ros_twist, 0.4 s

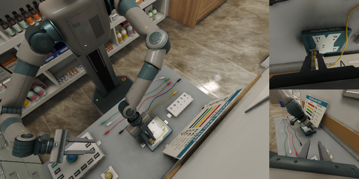R 582 -370 195, 51 64 -57, 79 -62 0, 35. L 731 -134 51, 58 3 -82, -5 100 0, 20. Base. Camera 840 -233 874, -44 26 -86, 66 74 -11

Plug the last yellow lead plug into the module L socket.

right_twist: {linear: {x: 0.000, y: 0.004, z: 0.001}, angular: {x: 0.00, y: 0.00, z: 0.00}}
right_gripper: {position: 0.035}
left_twist: {linear: {x: -0.075, y: 0.008, z: 0.102}, angular: {x: -0.04, y: 0.03, z: 0.04}}
left_gripper: {position: 0.020}
cmd_vel: {linear: {x: 0.000, y: 0.000}, angular: {z: 0.000}}
